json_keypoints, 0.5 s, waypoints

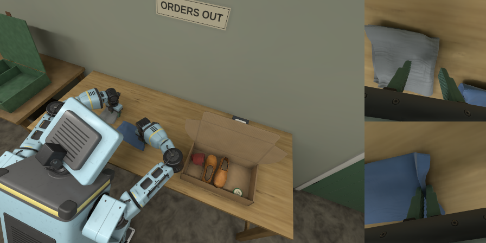R 549 -107 14, 1 7 -100, -15 -99 -7, 6. L 667 202 32, 0 15 -99, -7 -99 -15, 52. Base. Camera 37 -506 1071, 58 17 -79, 36 -93 6
{"right": {"points": [547.2, -115.1, 133.3, 550.9, -93.7, 14.5, 547.0, -119.7, 12.6]}, "left": {"points": [667.0, 183.7, 151.0, 664.8, 166.3, 27.0, 670.2, 237.6, 37.9]}, "base": [0.0, 0.0, 0.000]}

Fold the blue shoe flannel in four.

{"right": {"points": [547.7, -115.8, 130.3, 550.9, -95.7, 11.4, 547.3, -120.5, 9.7]}, "left": {"points": [668.7, 195.3, 165.6, 666.2, 171.3, 42.6, 671.6, 243.1, 49.7]}, "base": [0.1, 0.1, 0.000]}
